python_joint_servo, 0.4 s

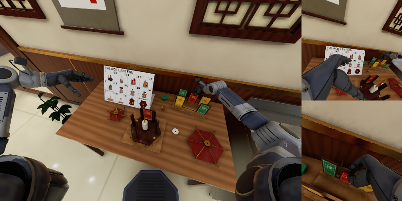R joints 49 65 -84 58 54 -42 46, 671 -336 144, 12 28 -95, 91 -41 -1, 1, tips 16 38 124, 24 54 125, 7 54 125, -10 40 63, -21 40 57. L joints 76 67 -58 80 111 -81 8, 490 323 389, -11 -78 -62, -99 14 0, 96, tips 15 12 123, 21 -106 124, 4 -106 125, -13 -107 122, -28 -104 102. Torso joints 642. Base. Camera 111 1 738, 64 0 -77, 1 -100 0
right.servo_j([0.855, 1.134, -1.468, 1.013, 0.950, -0.740, 0.798])
right.gripper.move(0.001)
right.move_thumb(0.016, 0.038, 0.124)
right.move_index(0.024, 0.054, 0.125)
right.move_middle(0.007, 0.054, 0.125)
right.move_ring(-0.010, 0.040, 0.063)
right.move_little(-0.021, 0.040, 0.057)
left.servo_j([1.329, 1.169, -1.016, 1.388, 1.942, -1.422, 0.144])
left.gripper.move(0.096)
left.move_thumb(0.015, 0.012, 0.123)
left.move_index(0.021, -0.106, 0.124)
left.move_middle(0.004, -0.106, 0.125)
left.move_ring(-0.013, -0.107, 0.122)
left.move_little(-0.028, -0.104, 0.102)
torso.move(0.642)
base.move(0.000, 0.000, 0.000)

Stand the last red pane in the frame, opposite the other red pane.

right.servo_j([0.885, 1.190, -1.430, 1.100, 0.963, -0.837, 0.817])
right.gripper.move(0.000)
right.move_thumb(0.016, 0.049, 0.119)
right.move_index(0.023, 0.049, 0.123)
right.move_middle(0.006, 0.049, 0.122)
right.move_ring(-0.010, 0.040, 0.058)
right.move_little(-0.021, 0.040, 0.054)
